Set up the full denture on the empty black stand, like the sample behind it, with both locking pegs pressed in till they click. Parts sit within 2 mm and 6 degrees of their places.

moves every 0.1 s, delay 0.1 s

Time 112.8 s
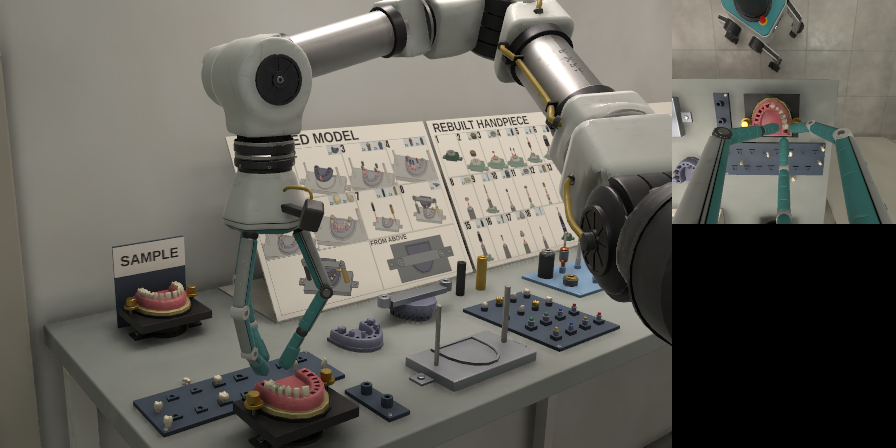C514 R488581426501600499401501488017t500485699i513508699m487507699e558488478

Re505458466
Re503460464
Re502465465
hold
hold
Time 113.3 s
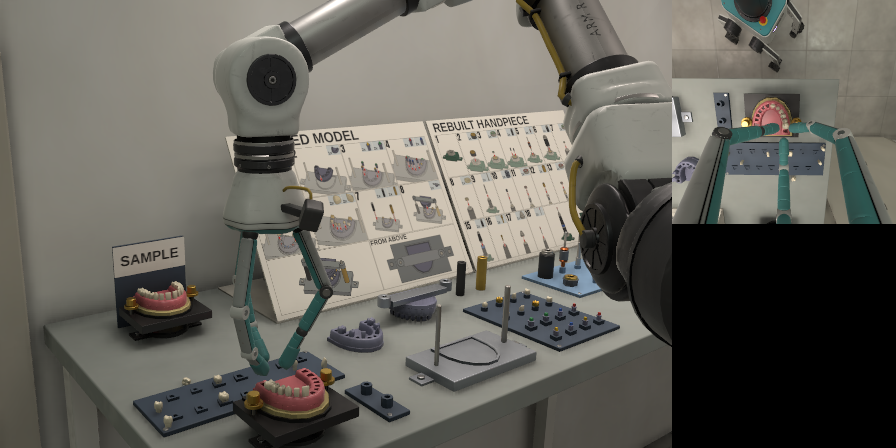C514 R488581426502600499401501488017t500485699i513508699m487507699e560469462

hold
hold
hold
R508498520500503500500e515517522
R516498542501506500500e532536542
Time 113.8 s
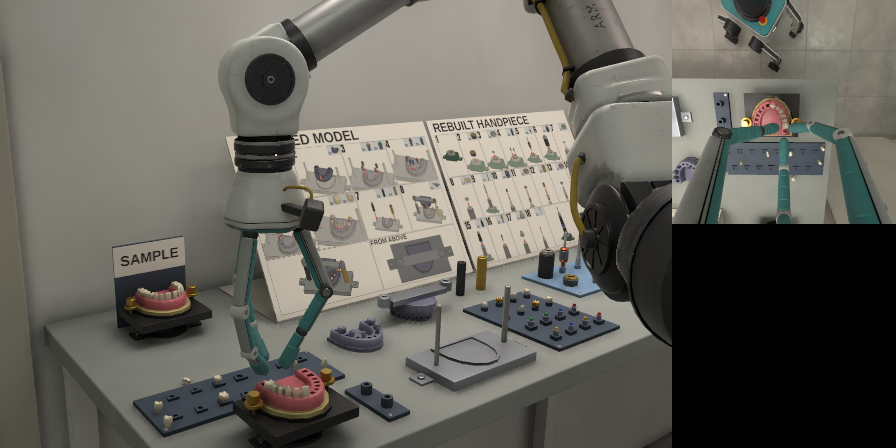C514 R488581426501600498401501488017t500485699i513508699m487507699e560467460

R522499560501508501500e546554556
R525500565501509501500e549562554
R524501563501509500500e547560543
R523502560502508500500e541543526
R519508549502507499500
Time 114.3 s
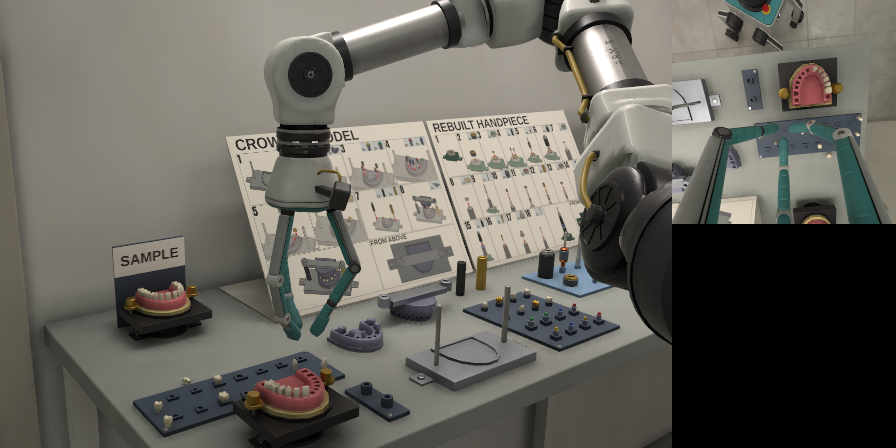C514 R497581451499600498400499500017t500485699i513508699m487507699e578486478

R515516537502505499500
R510527521
R505532510
R502525502
hold
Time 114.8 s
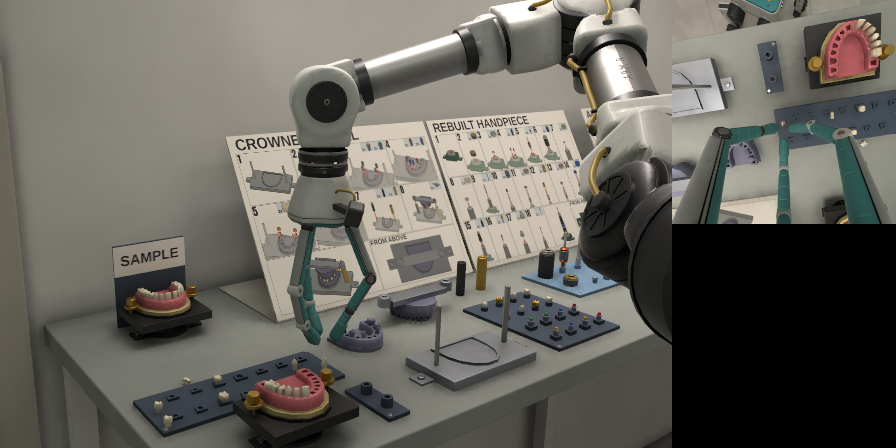C514 R501590463500600499400500505017t500485699i513508699m487507699e586494482

R501503499
hold
R501499499
hold
R501501499
R501506499
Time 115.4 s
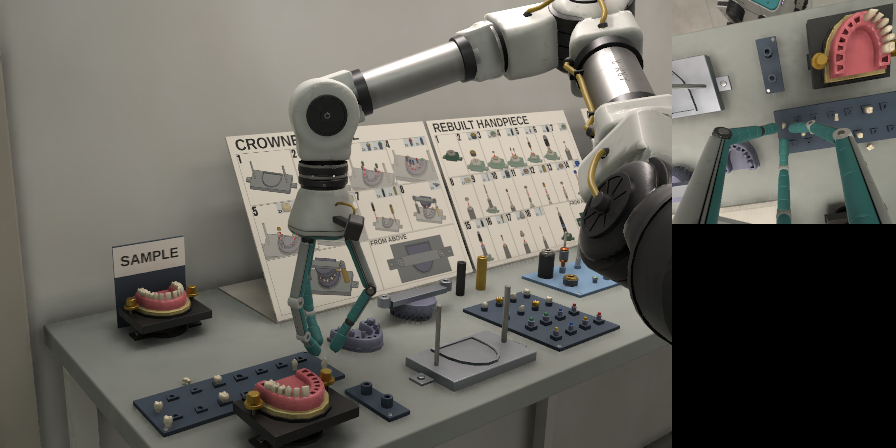C514 R501593463500600500400500505017t500485699i513508699m487507699e585495483

R501510499
R501513499500501500500
R501511499
R501508499
hold
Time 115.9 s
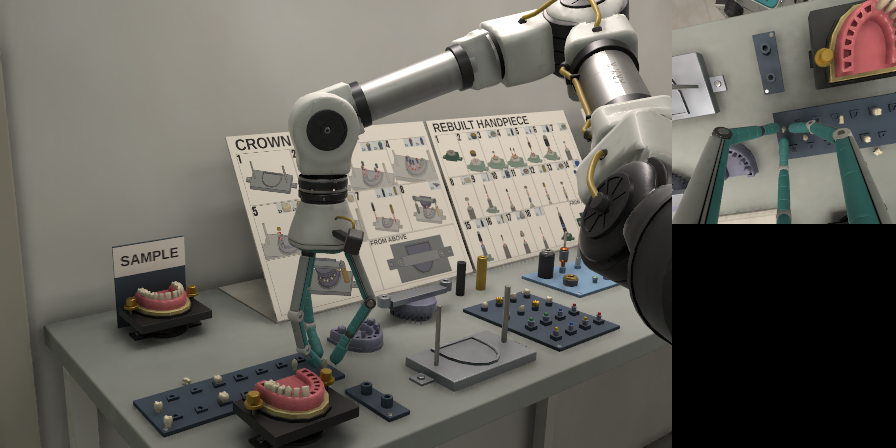C514 R501597463500600500400500506017t500485699i513508699m487507699e584496483

hold
hold
R501499499
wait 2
Rt500505500i496498500m504498500
hold
Rt500505500i496497500m504498500
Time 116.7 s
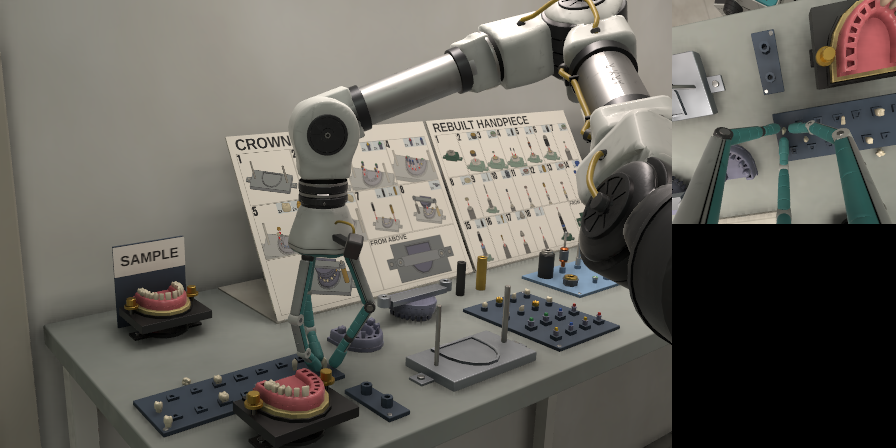C514 R501598463500600500400500506012t500488700i511507699m489506699e584497484

Rt500505500i496497500m504498500
Rt500505500i496497500m504498500
Rt500500499i501500500m504498500
Rt500499499i501500499m504498500
Rt500504499i496497498m502499499
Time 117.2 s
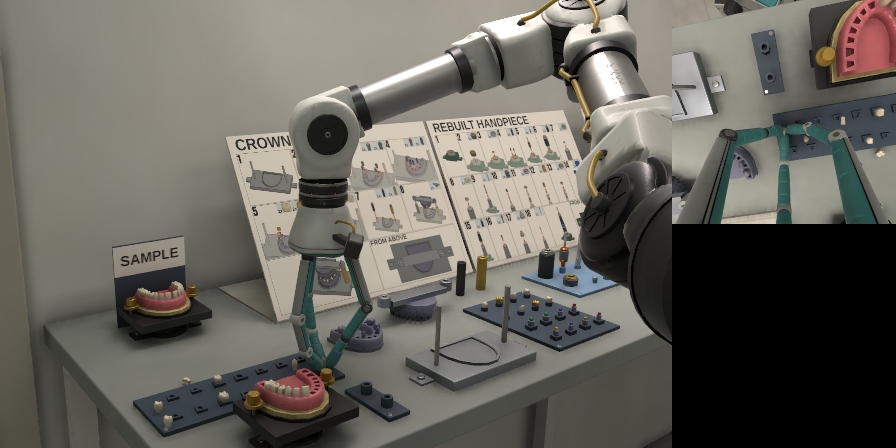C514 R501598463500600500400500506005t500491700i509506700m495503700e584497484

Rt500507499i493496498m503498498
Rt500506499
Rm504497498
Ri494495498
Rm504498499
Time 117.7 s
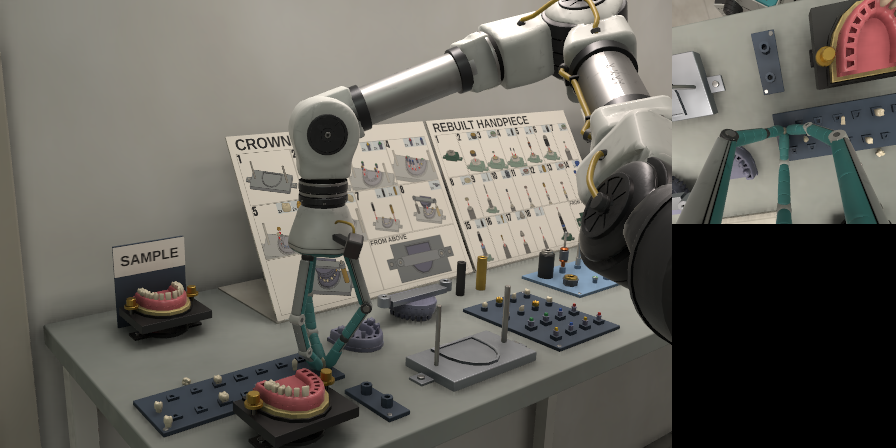C514 R501598463500600500400500506002t500493700i508506700m495503699e584497484

hold
hold
R501496499
R501490499
R501478499
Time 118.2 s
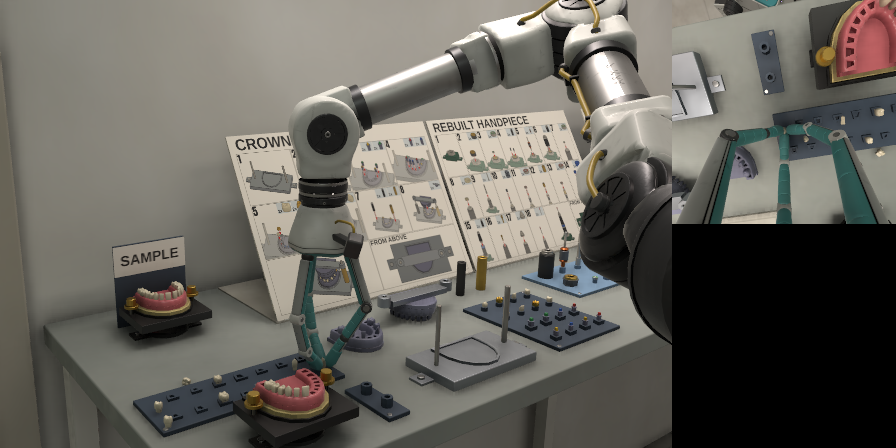C514 R502598463500600500400500506002t500493700i508506700m496503699e584497484

R500466498
R500461495500503501500e509487492
R501462489500508501500
R502470476500518502500
R502478463500529504500
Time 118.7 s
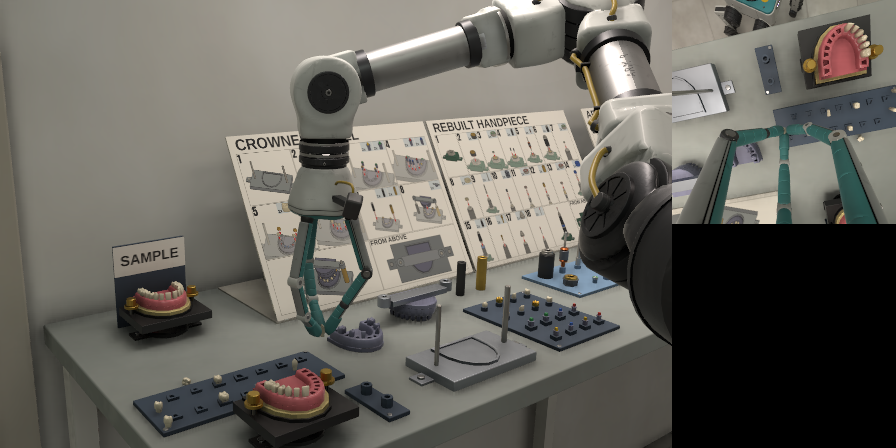C514 R501585462499600500401499511002t500493700i508506700m496503699e587492481

R502488450499539505500e498473483
R502494442498546506500e494467478
R502498437497549506500e489468478
R502499436496550507500e486478485
R502500439495548507500e484489493
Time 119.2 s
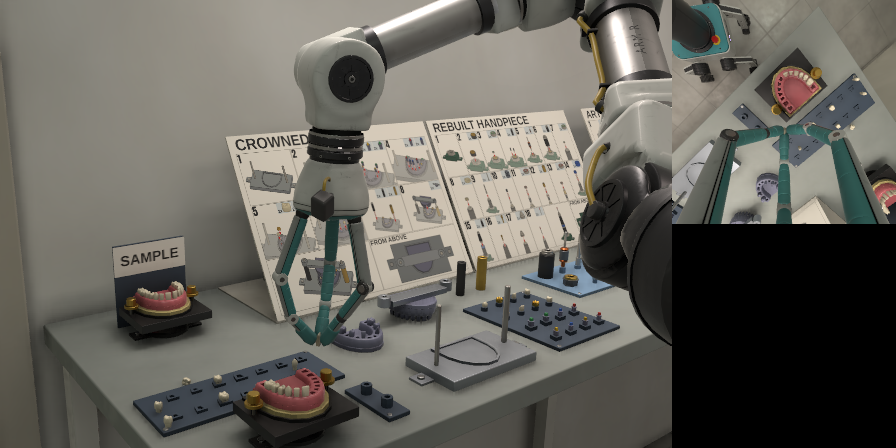C514 R501581440492600501424493565002t500493700i508506700m496503699e585479472

R502502447495543506500m503499498e482495498
R501507463496529504500e482503504
R500511479497516503500e485509509
R500509491
hold
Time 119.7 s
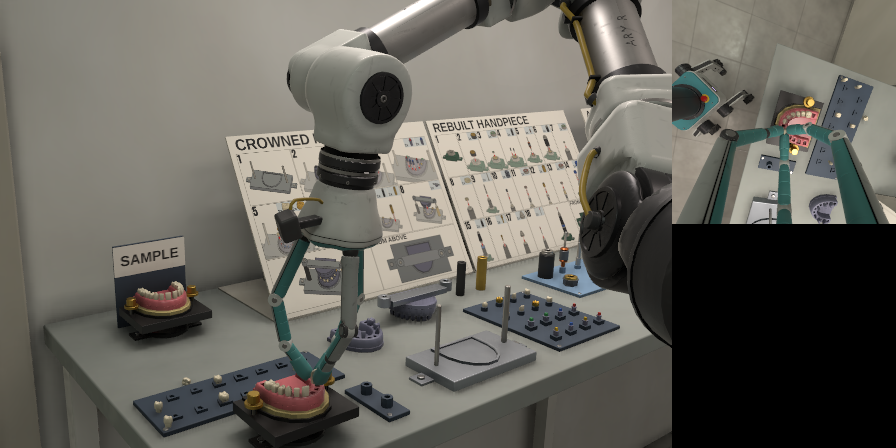C514 R501584423486599502462493592002t500493700i508506700m496503699e577476470

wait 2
R501499499
hold
R501500499
R501500499500501500500
R501501499
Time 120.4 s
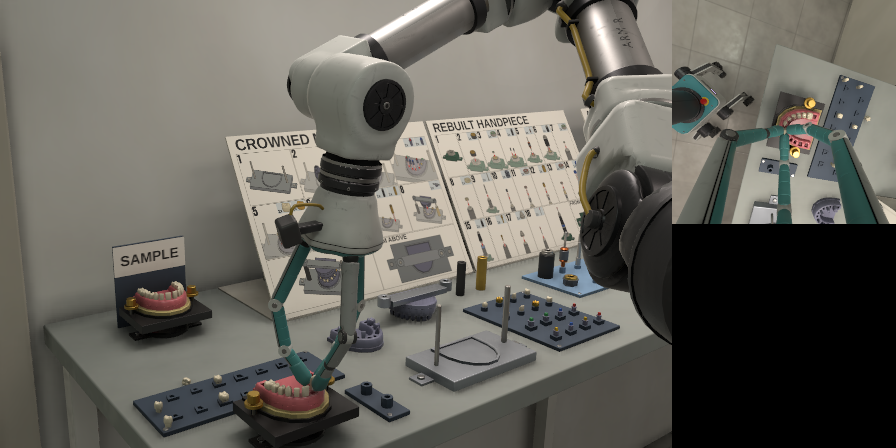C514 R500585423485599501463493593002t500493700i508506700m495503699e576477471

R501502499
R501502499
R501502499
R501502499
hold
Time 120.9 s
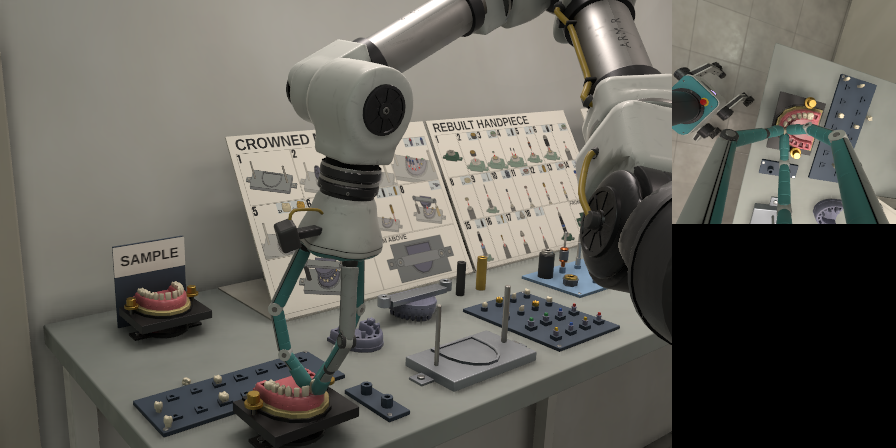C514 R500586423486599501464493593002t500493700i508506700m496503699e576477471

hold
Ri493495497m502499500
hold
hold
hold
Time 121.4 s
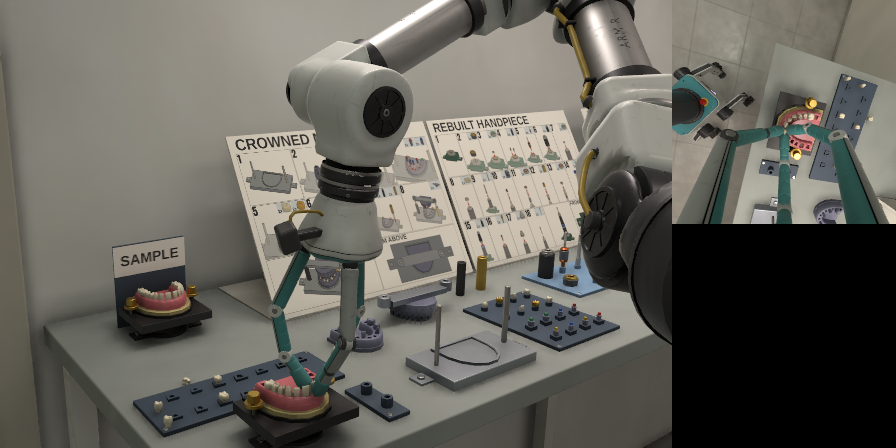C514 R501586423486599501464493593002t500493700i508506700m496503699e575477471

Rt500502499i497497499m501499500
Rt500501500i500500501m500500499
Rt500499500i501501500m499501500
Rt500498500i501501499m498501500
Rt500497500i502501499m497501500
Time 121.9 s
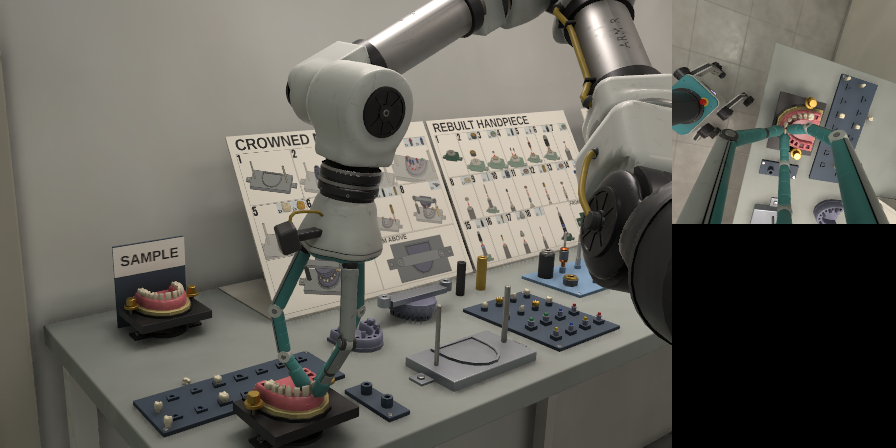C514 R501586423486599501464493593004t500492700i509507701m495504698e575477471

Rt500497500i502501500m496502501
Rt500494500i504502500m492504501
Ri502500500m491505502
Rm491505502
Rm493504502
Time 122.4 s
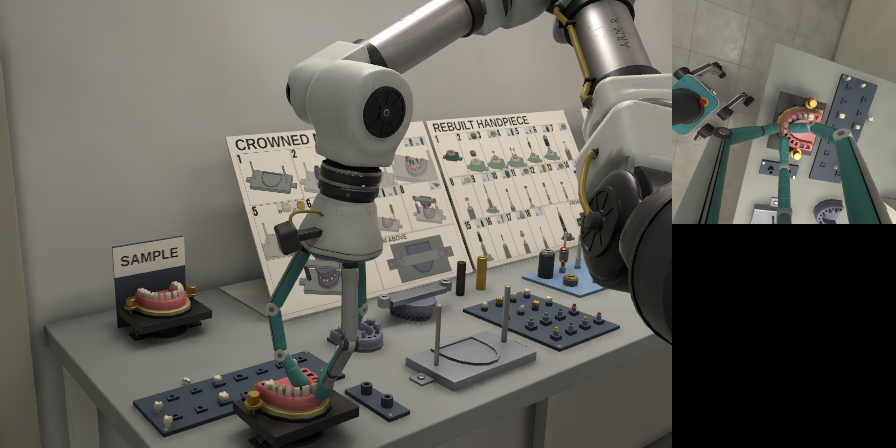C514 R501586423486599501464494593016t500485700i513508700m489507699e575477471

Rm493503502
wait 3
R500488500500502500500t500497500i503501500m490505502
R498478503499505501500
R491476510498514503500m495502501
R485482519496523505500m503498499
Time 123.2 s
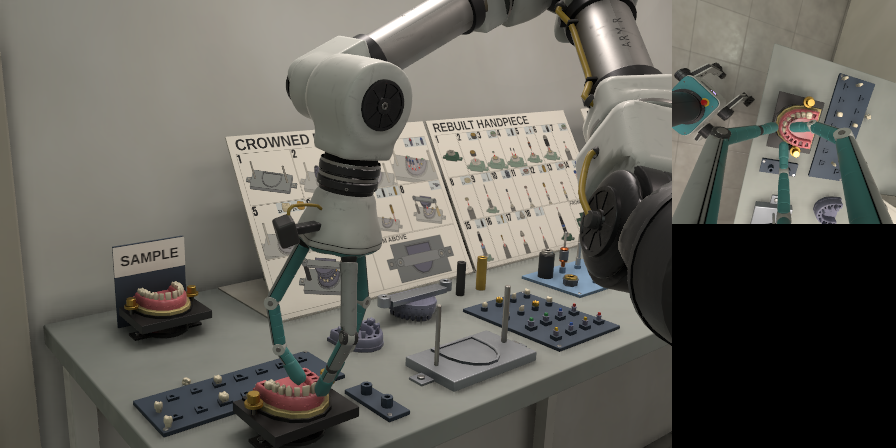C514 R500584423486599501465494594026t500482700i515509700m479511701e577477471

R479491526495532506500m505498499
R475496531493537507500m505498499e508508505
R474498532492539507500e505509506
R474500532491539508500
R475502531492537507500
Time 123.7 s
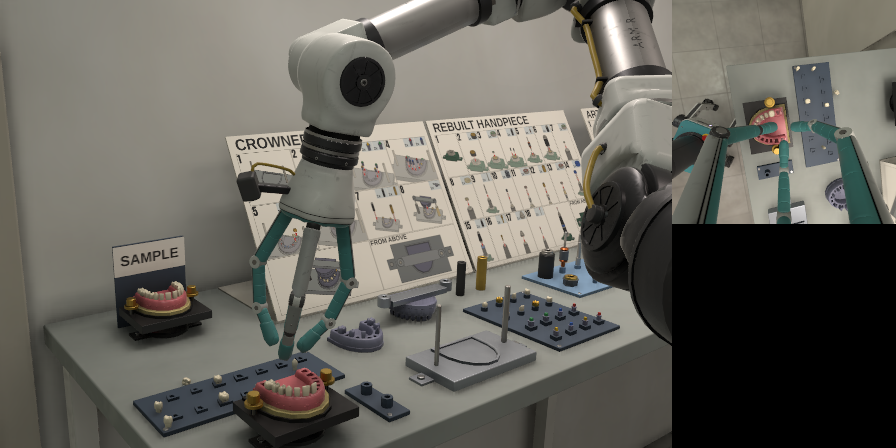C514 R491579434478598501508501600024t500482700i516509700m484509700e582477471

R478505527492533507500
R483512521494526505500
R488520515495518504500
R494529508498510503500
R498532503499505502500
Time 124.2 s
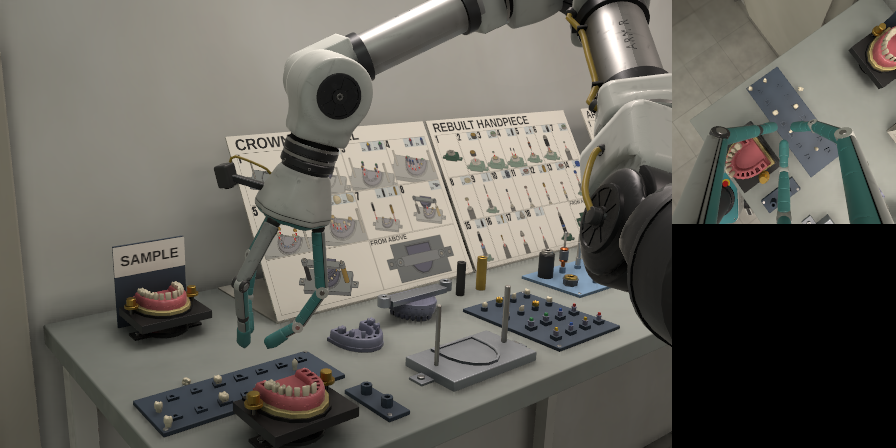C514 R482583445471596502550514586024t500482700i516509700m484509700e580478471

R501524500
R501512498
hold
hold
R501499499
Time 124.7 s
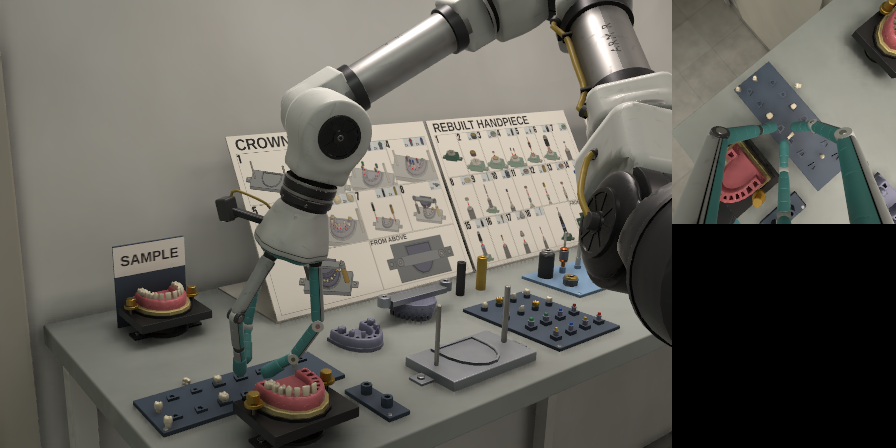C514 R481592446469595502553515583024t500482700i516509700m484509700e576479473

hold
R501501499
R501505499
R501509500
R501510500
R501509500
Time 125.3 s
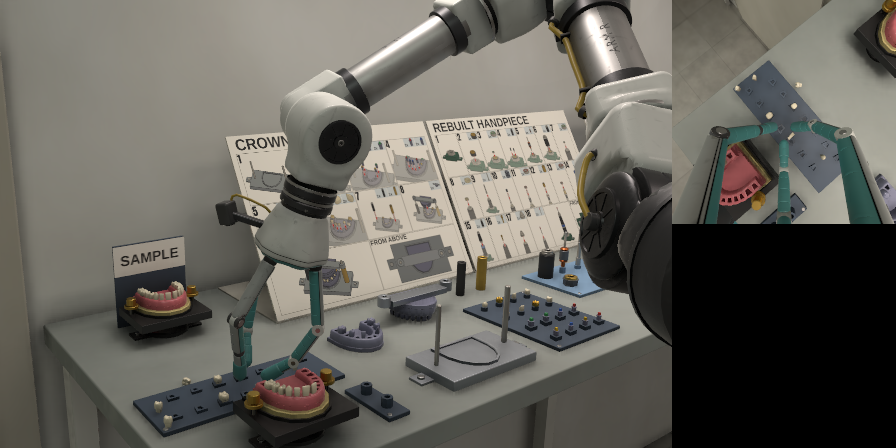C514 R481594446469595502553515583024t500482700i516509700m484509700e575479473

R501507499e494502502
R501505499
hold
hold
hold
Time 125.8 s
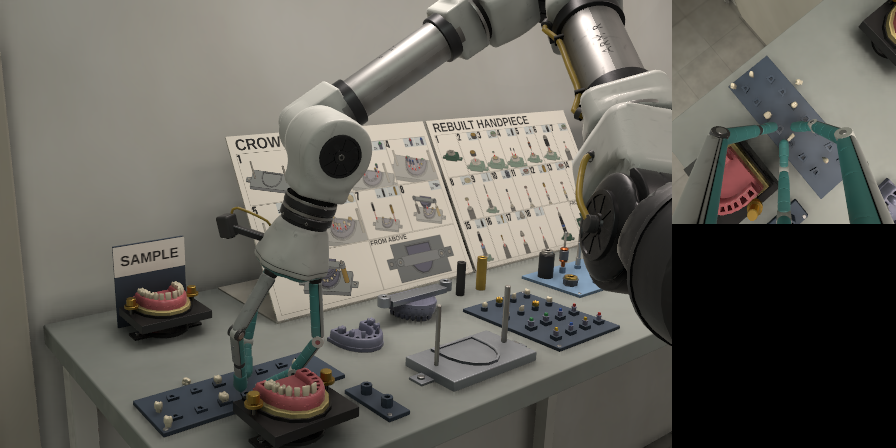C514 R481597446469595502553515583023t500482700i516509700m485509699e573479473

R499499501
R497499503
R496499505m498501501
R496499506
R497498505m499501500
R497499504
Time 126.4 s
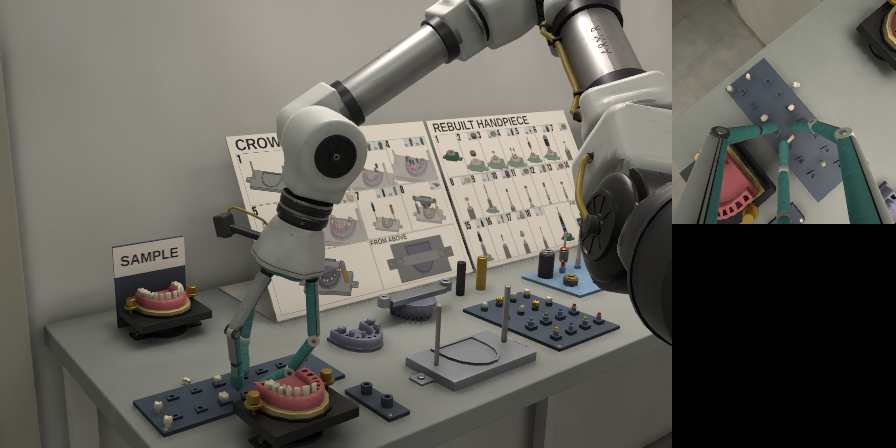C514 R480597448469595502553515583023t500482700i516509700m484508700e573480474

hold
R500498500
hold
R502496498
R502492497
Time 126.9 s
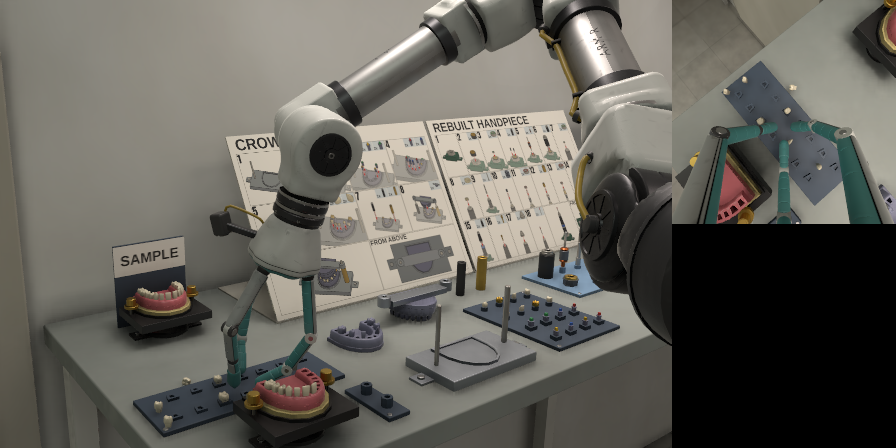C514 R479597449469595502553515583024t500482700i516509700m484509699e573481474

R502487497
R504482495
R505481493
R505486493
hold
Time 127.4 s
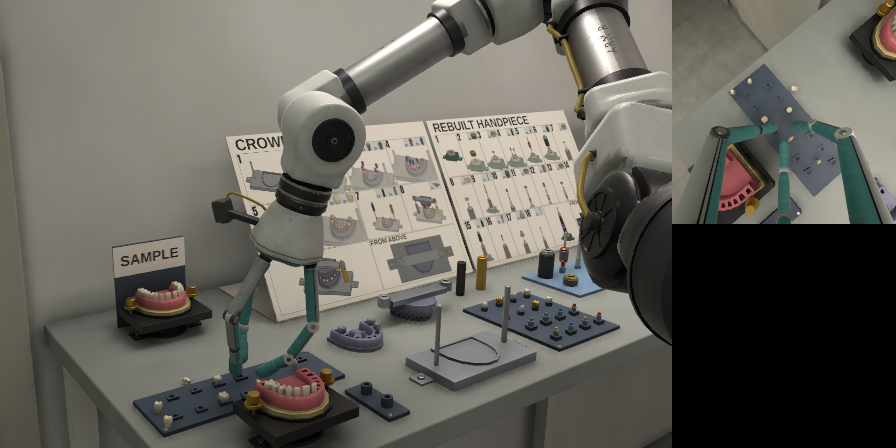C514 R480592448469595502553515583024t500482700i516509700m484509699e576479473

hold
R501498499
hold
hold
R501487499
R501476499
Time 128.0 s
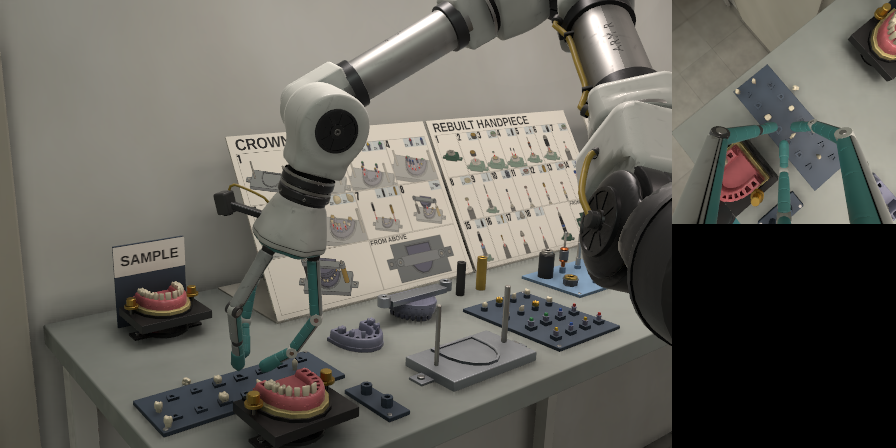C514 R480591447469595502553515583024t500482700i516509700m484509699e577479473

R501467499
R501466499
R501476499
hold
R501495499
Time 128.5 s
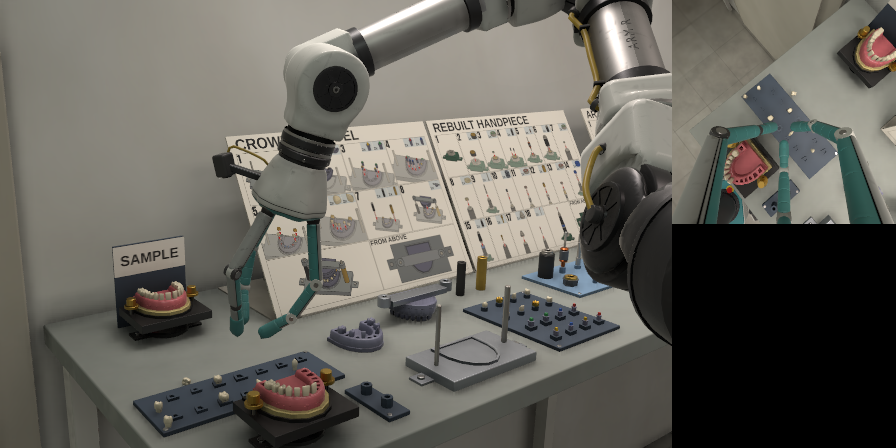C514 R480579447469595502553515583024t500482700i516509700m484509699e582477471

hold
hold
hold
Rt500496501i504502501m497502501
Rt500477505i520511505m481511505
Rt500453505i543525505m457525505
